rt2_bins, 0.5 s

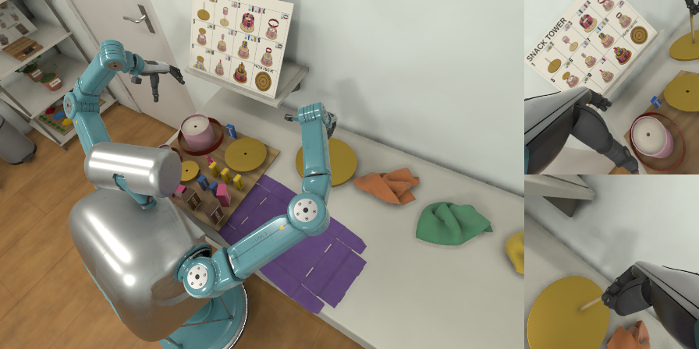R 727 -168 185, 1 0 -100, 100 8 1, 0, tips 14 47 122, 21 50 125, 4 46 123. L 477 341 311, 0 0 -100, -100 0 0, 96, tips 15 12 123, 21 -106 124, 4 -106 125. Base. Camera 141 -547 990, 34 45 -83, 68 -73 -12

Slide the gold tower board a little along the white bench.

0 127 128 147 128 129 129 255 124 105 139 131 145 137 127 137 132 128 128 128 128 128 128 0 128 128 128 128 128 128 128 128 128 128 128 128
